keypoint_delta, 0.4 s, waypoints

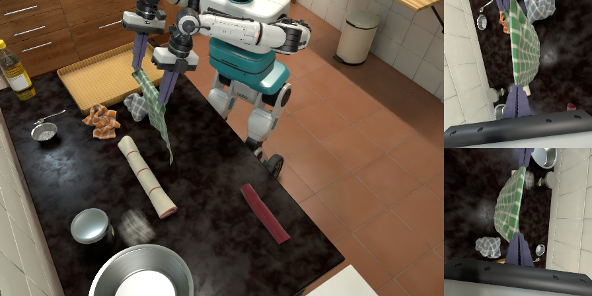R -292 793 1040, -27 90 -35, -81 -41 -42, 2. L -184 794 865, -35 91 -22, 78 42 47, 2. Base. Camera 1897, 0 77 64, 100 0 0

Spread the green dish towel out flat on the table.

R486536491486492491494494496 L486535492486493490493495495 B500500500
